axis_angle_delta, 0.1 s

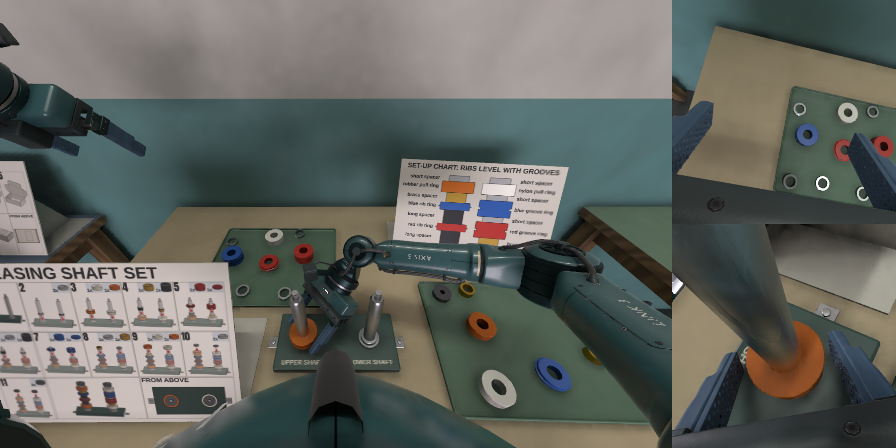R 323 66 877, -47 56 -69, 77 64 0, 70. L 502 409 1197, 61 0 -79, 0 -100 0, 110. Base. Head 0 41. Camera 113 0 1361, 75 0 -66, 0 -100 0

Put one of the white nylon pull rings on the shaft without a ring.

right position: 0.3 -0.2 2.5
left position: 0.0 0.0 0.0
base: 0.0 0.0 0.0
